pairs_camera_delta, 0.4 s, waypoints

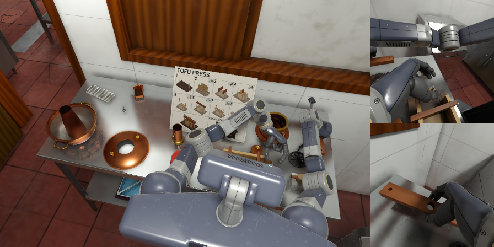R 670 37 1359, 7 31 95, 99 11 -11, 34, tips 14 21 124, 23 70 125, 6 71 125, -10 41 57, -21 40 52. L 382 150 1148, -15 98 15, -97 -17 16, 37, tips 15 -21 125, 23 -73 126, 6 -73 125, -10 -40 66, -22 -40 59. Base. Camera 1179, -2 -61 -79

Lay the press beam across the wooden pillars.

R: position x=+0 y=-31 z=-39 rotation rx=-0.2 ry=-5.1 rz=-6.6 grip=-15 thumb thumb_x=+1 thumb_y=+14 thumb_z=-3 index index_x=-1 index_y=-8 index_z=-2 middle middle_x=+0 middle_y=-5 middle_z=-2 ring ring_x=-1 ring_y=+1 ring_z=-1 little little_x=+0 little_y=+1 little_z=-1 | L: position x=-1 y=-25 z=-33 rotation rx=-0.1 ry=+0.0 rz=+0.1 grip=-1 thumb thumb_x=+0 thumb_y=+0 thumb_z=+0 index index_x=+0 index_y=+0 index_z=+0 middle middle_x=+0 middle_y=+1 middle_z=+0 ring ring_x=+0 ring_y=+0 ring_z=+0 little little_x=+1 little_y=+0 little_z=-1 | base forward=+0 left=+0 turn_left=+0.0
